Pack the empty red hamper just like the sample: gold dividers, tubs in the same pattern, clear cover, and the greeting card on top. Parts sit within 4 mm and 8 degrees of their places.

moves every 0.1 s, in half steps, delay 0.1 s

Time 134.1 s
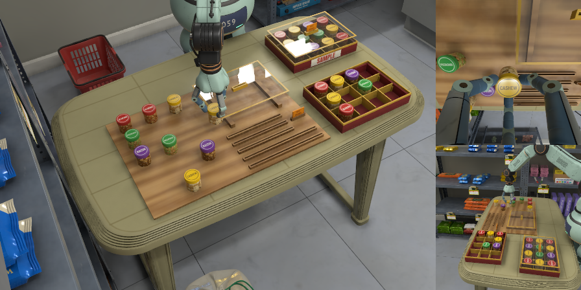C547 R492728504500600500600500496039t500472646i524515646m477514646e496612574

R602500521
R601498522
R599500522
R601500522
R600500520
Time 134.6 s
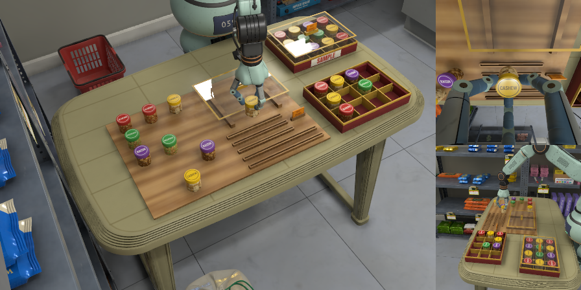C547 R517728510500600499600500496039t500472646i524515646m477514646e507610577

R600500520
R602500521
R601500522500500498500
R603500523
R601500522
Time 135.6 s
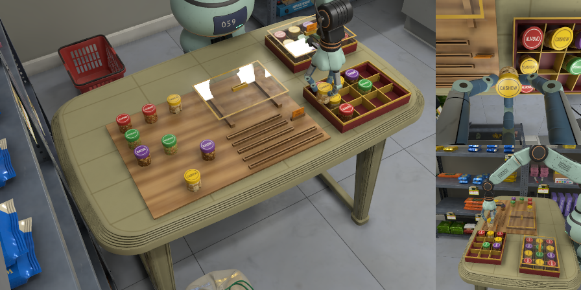C547 R576728522501600498600499496039t500472646i524515646m477514646e537619584

R604500521
R600500520
R596500521
R589500518
R574500516
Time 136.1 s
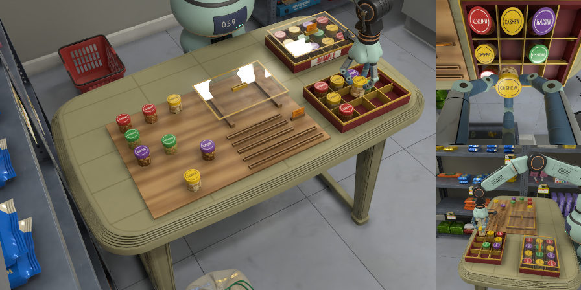C547 R601728527501600498600499496039t500472646i524515646m477514646e548629587

R561500513
R546500509
R530500505500500498500
R515500502
hold
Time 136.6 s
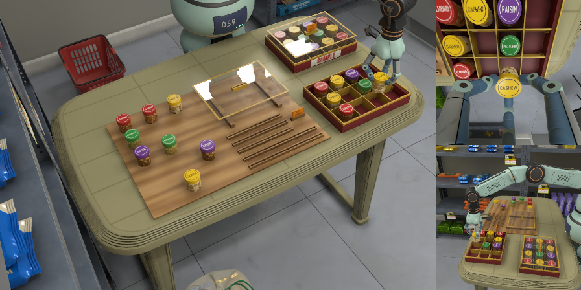C547 R617728531502600498600498496039t500472646i524515646m477514646e556641589

hold
R500500500
Rt500518493i477485488m521487489
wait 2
R500516500
R500534500500500498500
R498548499
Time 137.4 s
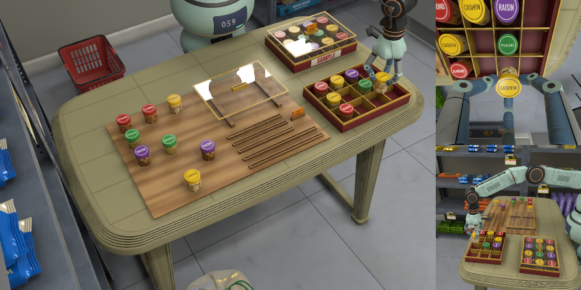C547 R617731531502600498600498496039t500472646i524514646m477514646e556643589

R498552499
R500552500
R500544500
R500532500
R500524500t500513495i482489491m516490492
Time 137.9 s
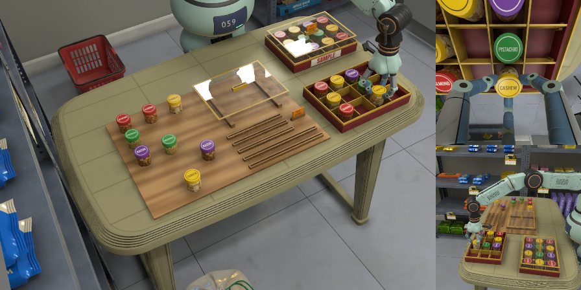C547 R617744530503600498600497496039t500472646i524514646m477514646e557651588

R500514500t500505499i494496498m506496498
R500506500t500499500i501500500m499501500
Rt500497500i503502500m498502500
Rt500495500i504502500m496502500
hold
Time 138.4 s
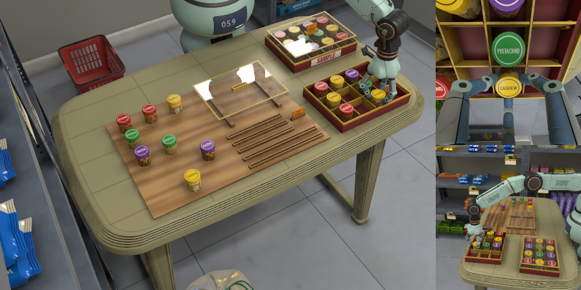C547 R617746530503600498600497496043t500470647i526516647m475515646e557652588

Rt500498500
R500496500m498501500
R500476500
R493458498t500497500i503501500m497502500
R465454490
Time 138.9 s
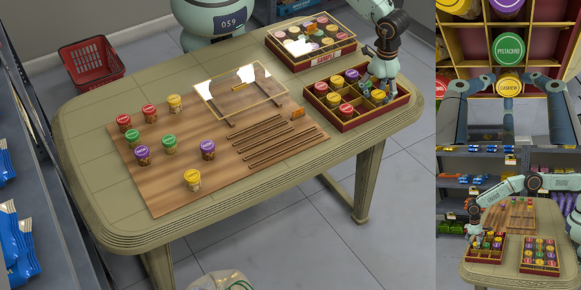C547 R617745531503600498600497496050t500467647i529517647m471516646e557650588

R430466483
R408480478502500501500
R399494476
R397500475
R396498473
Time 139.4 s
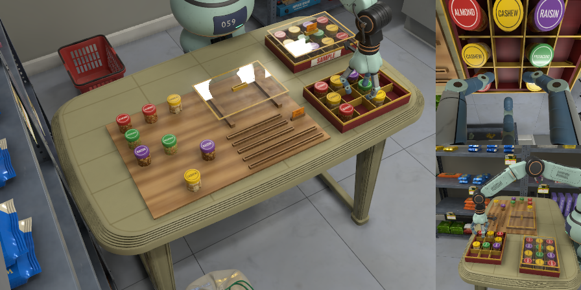C547 R595737525503600499600497496056t500464647i532518647m469518647e544630583

R396498473
R397500475
R397500475
R397500475
R394498473500500502500
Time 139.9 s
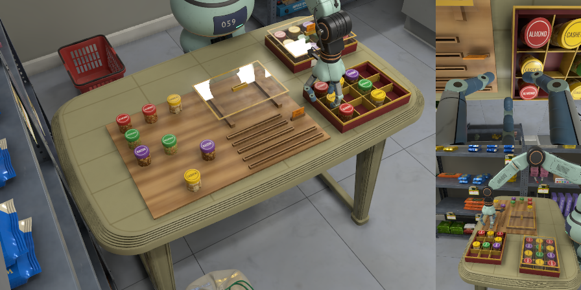C547 R567737518503600499600497496056t500464647i532518647m469518647e530621579

R397500475
R398500472500500502500
R398500474
R395500475
R395500475
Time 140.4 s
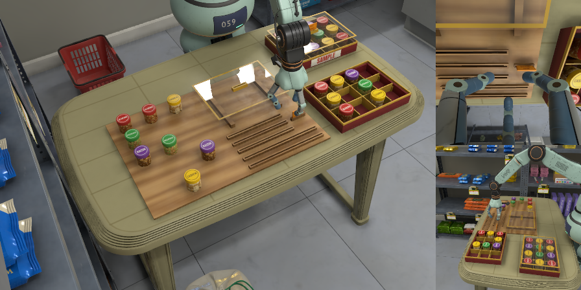C547 R538737511502600499600498496056t500464647i532518647m469518647e516618574

R398500472500500502500
R396500473
R397500475
R395500475
R394500473
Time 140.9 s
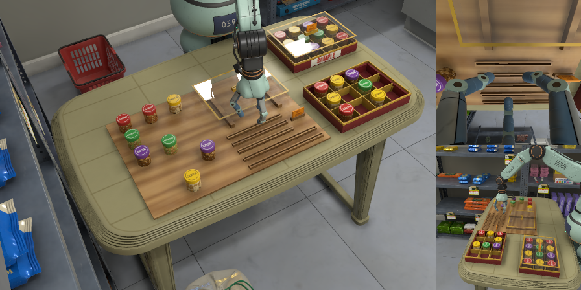C547 R509737504501600500600499496056t500464647i532518647m469518647e501619570

R398500472
R397500475500500502500
R399500476
R398500474
R398500474
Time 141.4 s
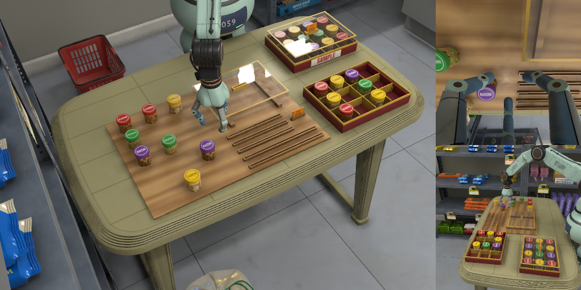C547 R483737497501600500600499496056t500464647i532518647m469518647e489623568

R400500474
R407500476
R423502481
R436500485
R454500489500500502500
